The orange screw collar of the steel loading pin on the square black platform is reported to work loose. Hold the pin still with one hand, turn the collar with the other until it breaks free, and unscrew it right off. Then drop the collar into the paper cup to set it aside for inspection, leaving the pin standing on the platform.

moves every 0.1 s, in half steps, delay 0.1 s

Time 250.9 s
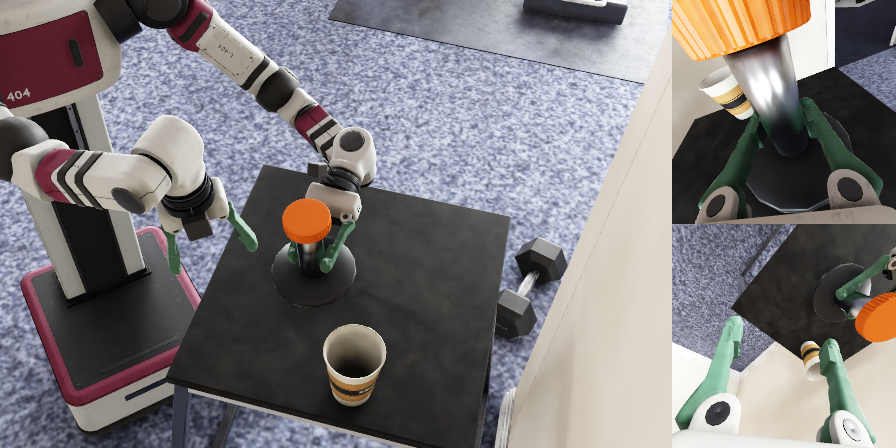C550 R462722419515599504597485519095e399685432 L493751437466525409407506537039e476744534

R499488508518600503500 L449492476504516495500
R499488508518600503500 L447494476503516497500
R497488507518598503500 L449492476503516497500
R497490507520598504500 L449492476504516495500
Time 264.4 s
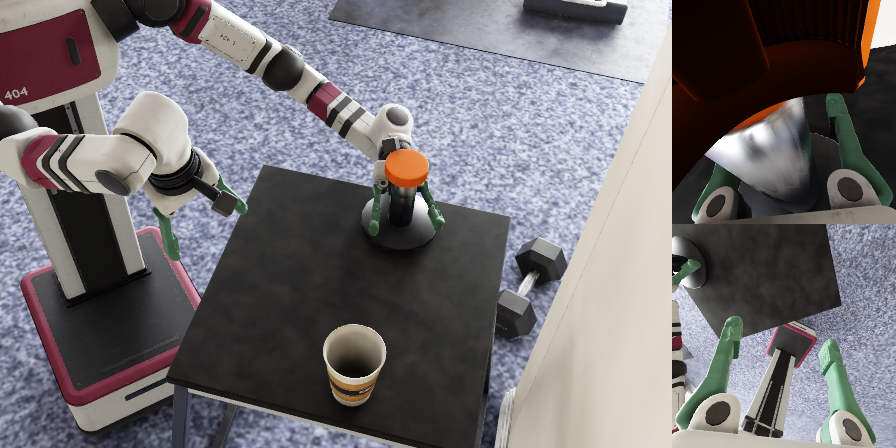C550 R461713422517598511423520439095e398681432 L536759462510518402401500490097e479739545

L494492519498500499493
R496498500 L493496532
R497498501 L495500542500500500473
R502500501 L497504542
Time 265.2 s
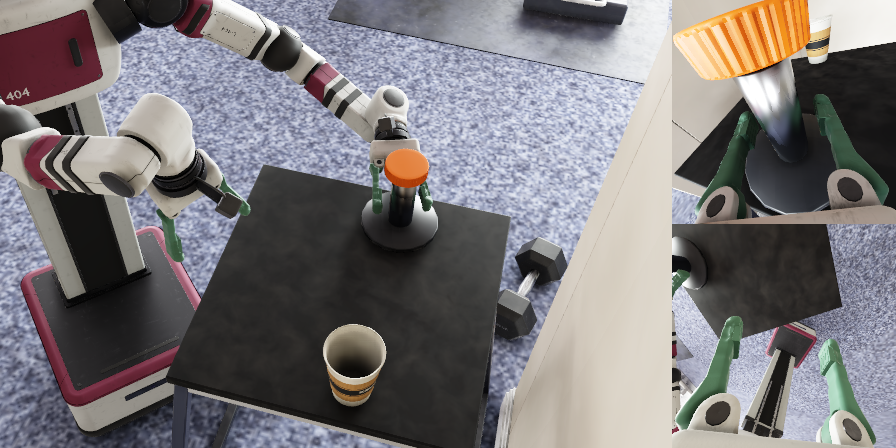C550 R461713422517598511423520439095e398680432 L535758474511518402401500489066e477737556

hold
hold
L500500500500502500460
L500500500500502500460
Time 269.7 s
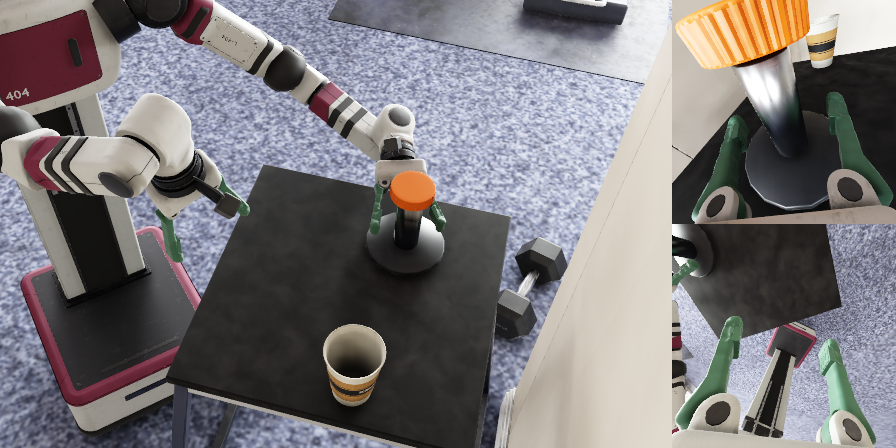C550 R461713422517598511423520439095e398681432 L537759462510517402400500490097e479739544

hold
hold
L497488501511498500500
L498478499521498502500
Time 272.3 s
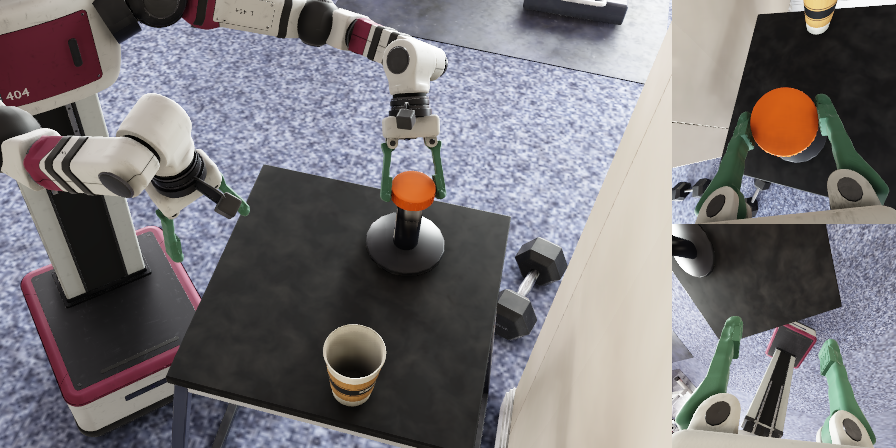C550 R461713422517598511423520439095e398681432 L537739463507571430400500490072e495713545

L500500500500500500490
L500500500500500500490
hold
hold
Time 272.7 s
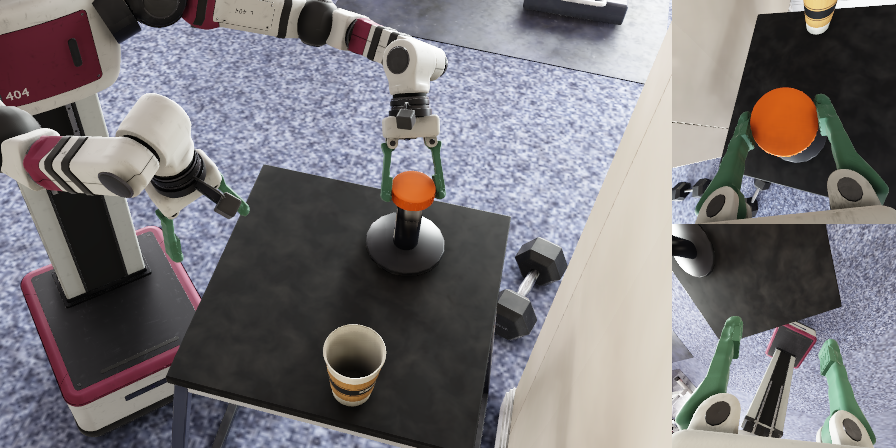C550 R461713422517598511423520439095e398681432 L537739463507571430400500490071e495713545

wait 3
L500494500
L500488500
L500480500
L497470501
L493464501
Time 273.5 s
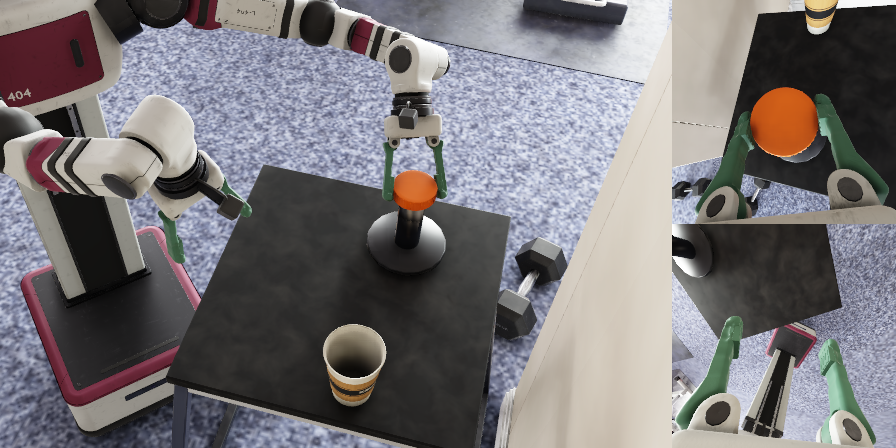C550 R462714422517598511423520439095e398681432 L538737463507571430400500490071e495712545

L492472499
L493482480500498500500
L489490459500496500500
L481494438500494500500
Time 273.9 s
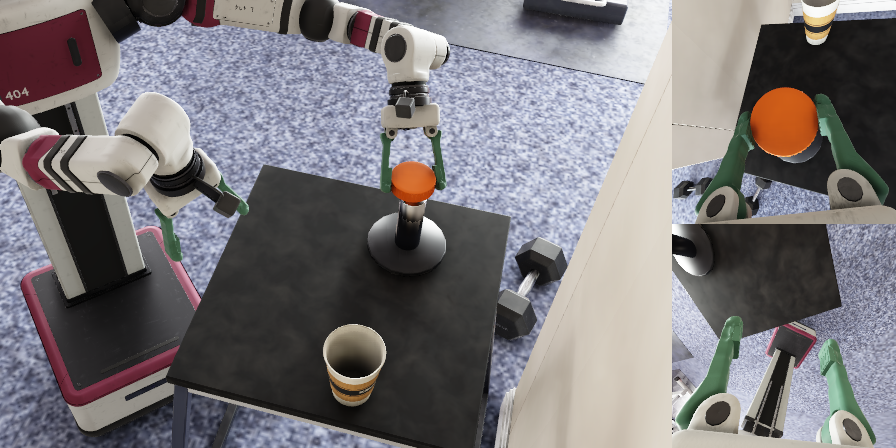C550 R461713422517598511423520439095e398681432 L536732460508571430401500489071e496710544

L473494421500492500500
L467494408500490500500
L467496404500490500500
L468498402500490500500
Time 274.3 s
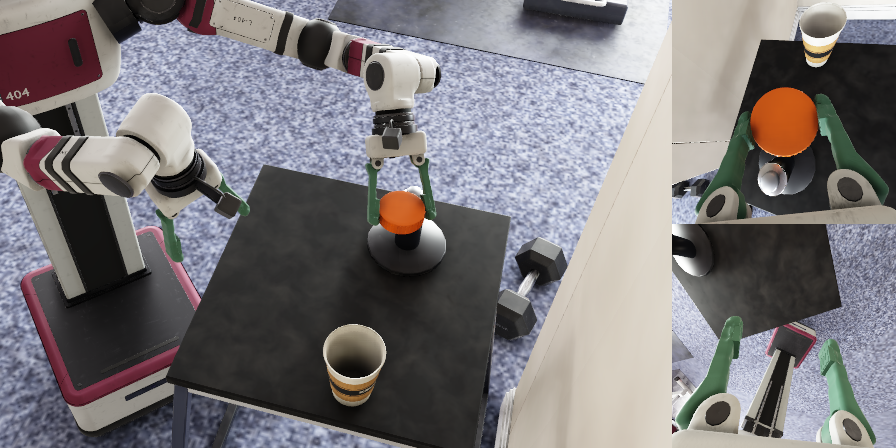C550 R461713422517598511423520439095e398681432 L530731441512571430402500483071e496714530

L467502404500488500500
L467502404500488500500
L468502406500490500500
L471502420498492499500
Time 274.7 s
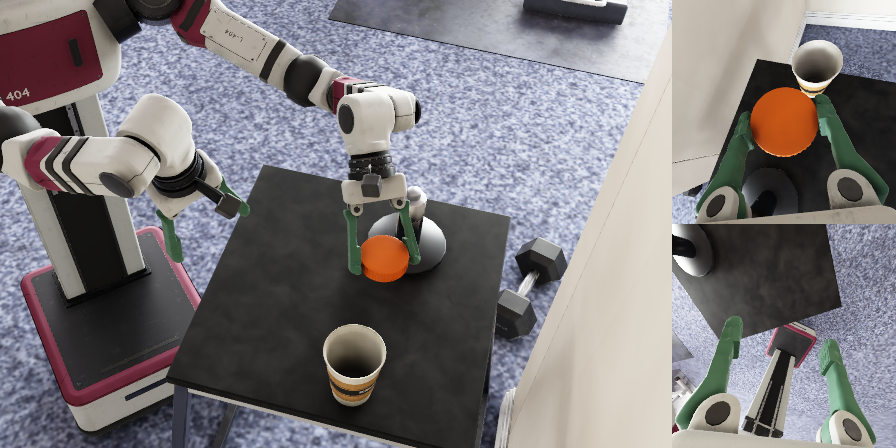C550 R461713422517598511423520439095e398681432 L523731419518571432403499474071e492717509

L478504439499494497500
L488504462501496498500
L494502482
L498500495
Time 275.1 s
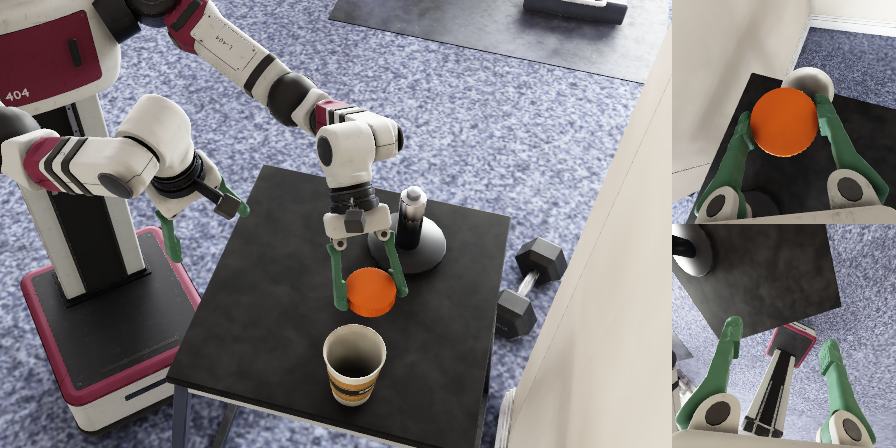C550 R461713421517598511423520439095e398681432 L519732407521571433404500470071e487716496

hold
hold
hold
L493500480500498500500
L485502459500496500500
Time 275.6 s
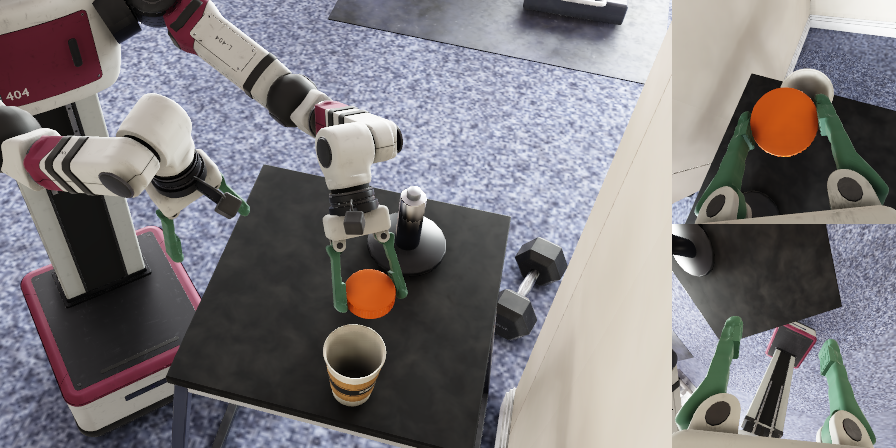C550 R461713422517598511423520439095e398681432 L519732407521571433404500470071e487716495

L481508448500494500500
L481516448500494500500
L486526457498494499500
L490530472498494499500
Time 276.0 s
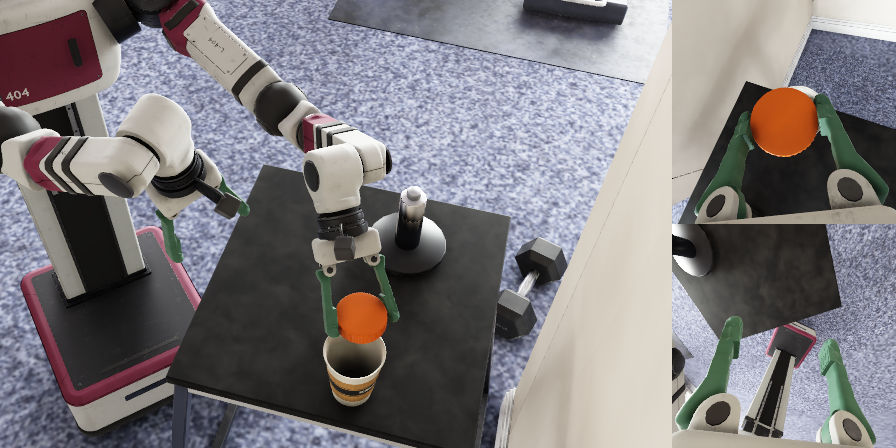C550 R461713422517598511423520439095e398681432 L515734396523571434406500467071e482714486

L495528487
L498520495
L500512500
hold
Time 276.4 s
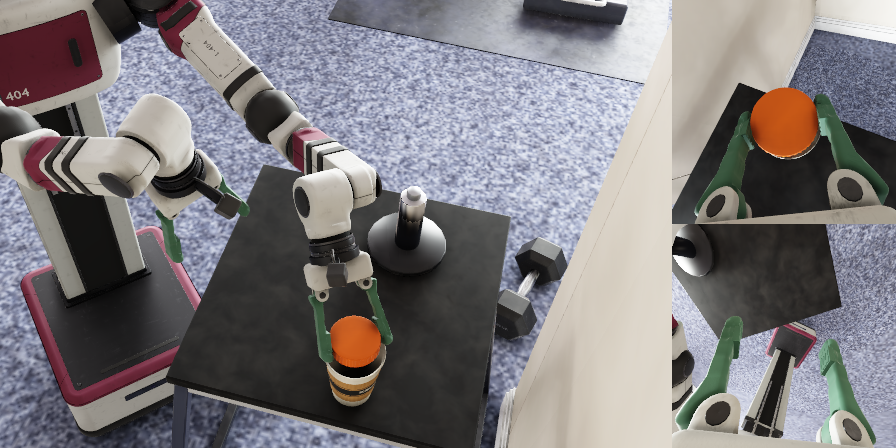C550 R461713422517598511423520439095e398681432 L514741392525571434407500464071e479715483

hold
hold
L500500500500500500518
hold
hold
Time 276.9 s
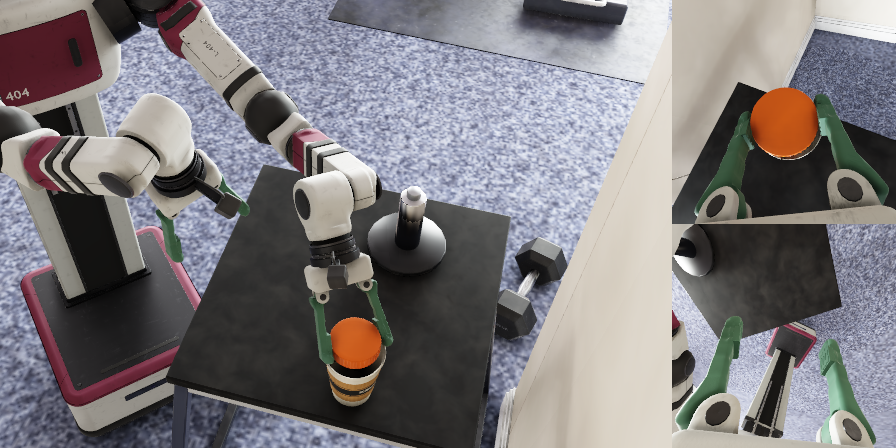C550 R461713422517598511423520439095e398681432 L514741392525571434407500464071e479715483

hold
hold
hold
L499496502
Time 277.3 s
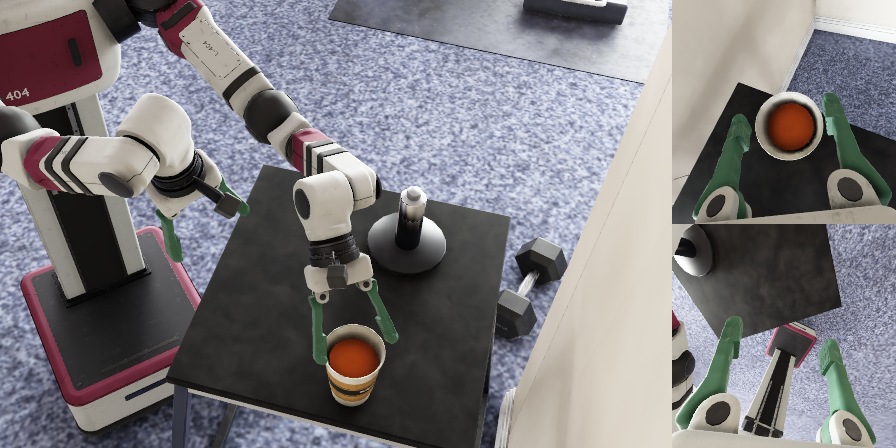C550 R461713422517598511423520439095e398681432 L514741392525571434407500464089e479715483

L498472504
L495446511500502500500
L488428529502502501500
L481422546
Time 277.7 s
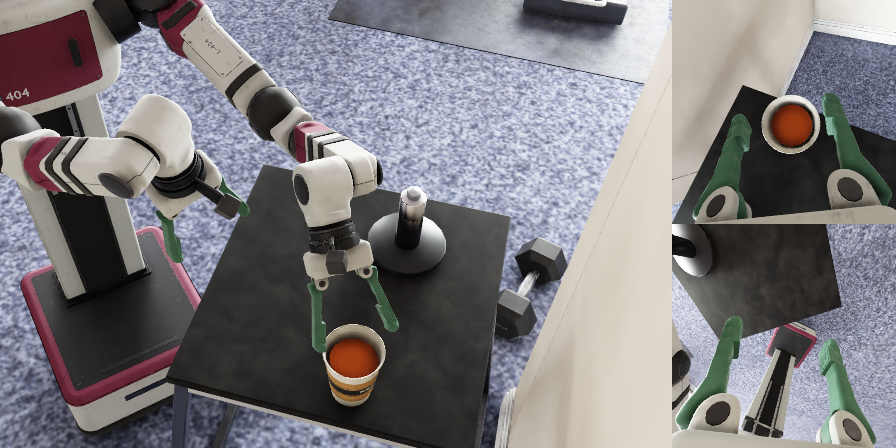C550 R461713422517598511423520439095e398681432 L513733394525571434406500465089e480714484

L482438547
L485462539
L491484522
L498496506
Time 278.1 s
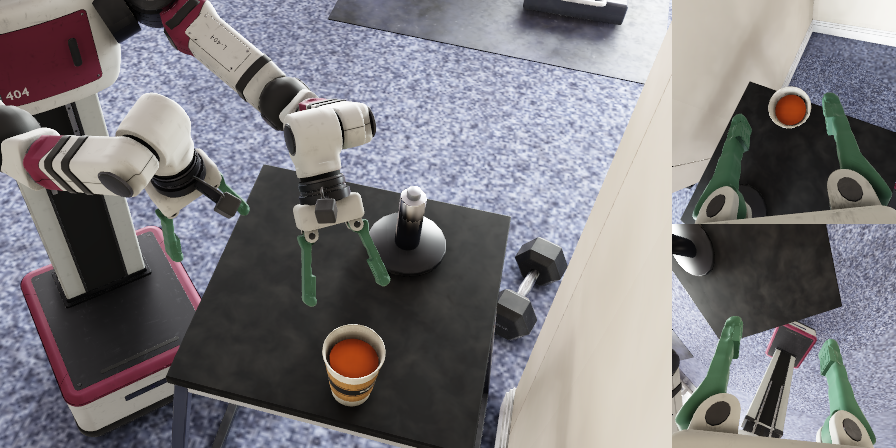C550 R461713422517598511423520439095e398681432 L510721404525571434406500465089e484713489

hold
hold
hold
hold
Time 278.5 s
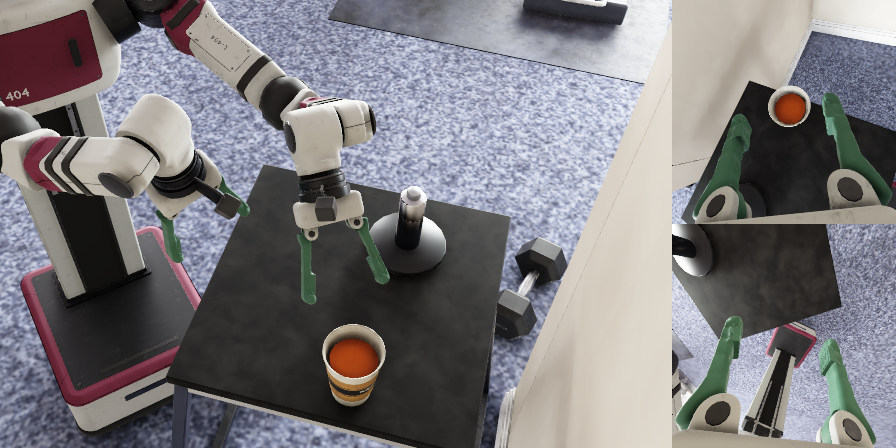C550 R461713422517598511423520439095e398681432 L510721404524571434406500465089e485713490

hold
hold
hold
hold
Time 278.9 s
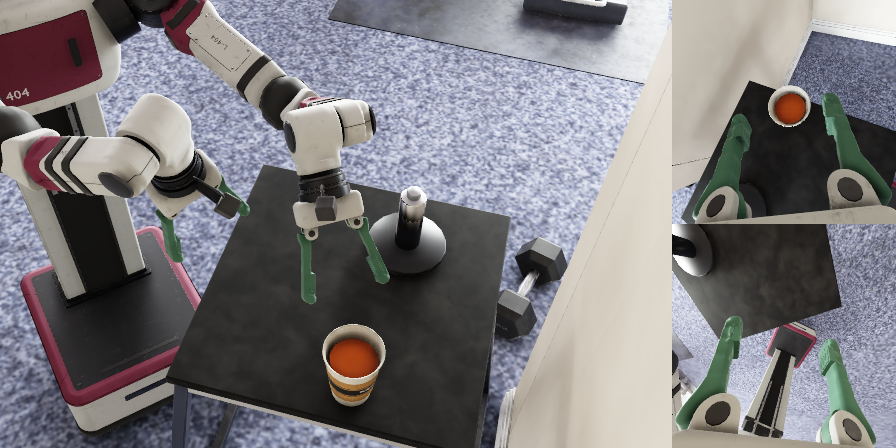C550 R461713422517598511423520439095e398681432 L510721404524571434406500465089e485713490

hold
hold
hold
hold
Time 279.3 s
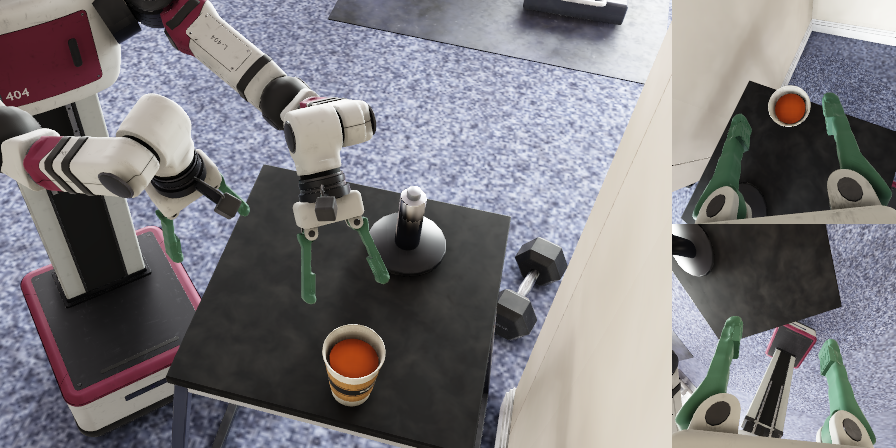C550 R461713422517598511423520439095e398681432 L510721404524571434406500465089e485713490

done
